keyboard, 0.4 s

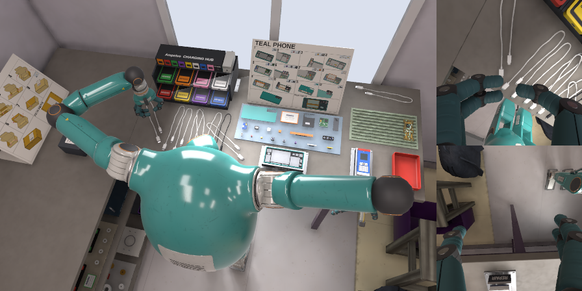R 394 1288 372, -1 100 0, -98 -1 22, 126, tips 0 -75 146, 12 74 147, -12 74 147. L -399 1196 813, 2 100 -3, 93 0 37, 16, tips 0 17 129, 12 -16 130, -12 -16 130. Base. Camera 1348, -8 88 47, 100 9 0

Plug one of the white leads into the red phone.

L> a3 f68 w7
